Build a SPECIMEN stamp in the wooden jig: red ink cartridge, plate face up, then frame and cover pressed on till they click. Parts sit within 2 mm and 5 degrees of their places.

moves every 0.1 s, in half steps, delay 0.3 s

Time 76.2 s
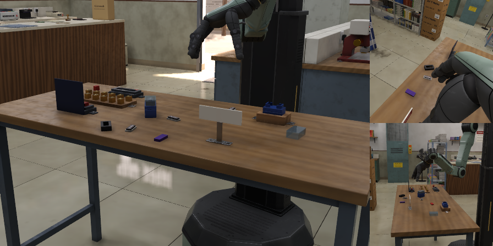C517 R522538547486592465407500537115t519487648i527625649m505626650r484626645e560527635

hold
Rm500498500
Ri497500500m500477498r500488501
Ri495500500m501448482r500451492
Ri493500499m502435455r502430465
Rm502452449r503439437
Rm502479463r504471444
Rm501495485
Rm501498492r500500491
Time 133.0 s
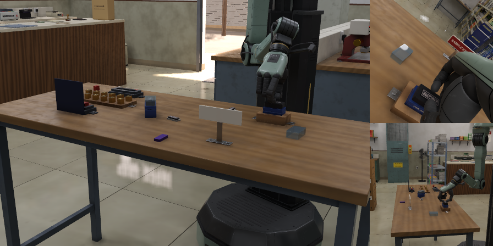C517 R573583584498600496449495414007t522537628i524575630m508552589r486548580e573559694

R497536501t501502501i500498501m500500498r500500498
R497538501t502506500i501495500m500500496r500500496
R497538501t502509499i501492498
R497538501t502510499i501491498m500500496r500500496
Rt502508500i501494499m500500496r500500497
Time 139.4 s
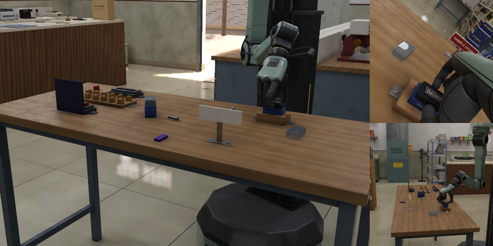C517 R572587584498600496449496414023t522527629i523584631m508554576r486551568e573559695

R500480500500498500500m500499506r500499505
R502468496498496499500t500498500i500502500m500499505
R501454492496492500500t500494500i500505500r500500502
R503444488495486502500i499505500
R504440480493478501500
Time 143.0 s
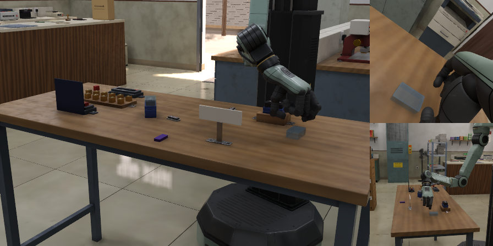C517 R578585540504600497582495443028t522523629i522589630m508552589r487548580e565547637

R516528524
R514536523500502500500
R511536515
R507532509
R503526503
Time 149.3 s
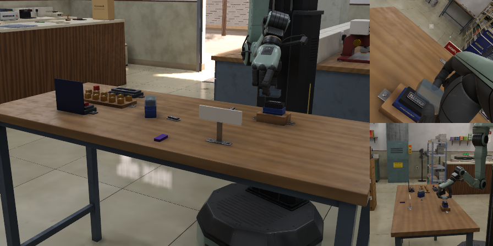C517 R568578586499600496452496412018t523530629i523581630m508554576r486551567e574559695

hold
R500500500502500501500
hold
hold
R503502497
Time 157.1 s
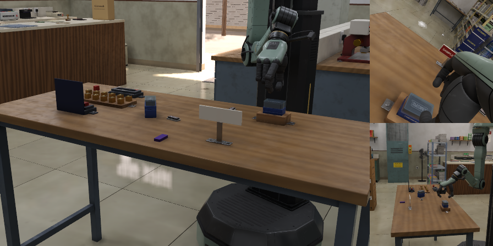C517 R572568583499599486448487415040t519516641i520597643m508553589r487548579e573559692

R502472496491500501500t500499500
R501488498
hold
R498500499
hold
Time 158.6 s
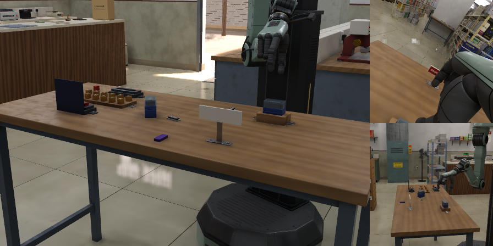C517 R572554581499596472448476418046t519511648i519601648m508553589r487548580e573559691

done
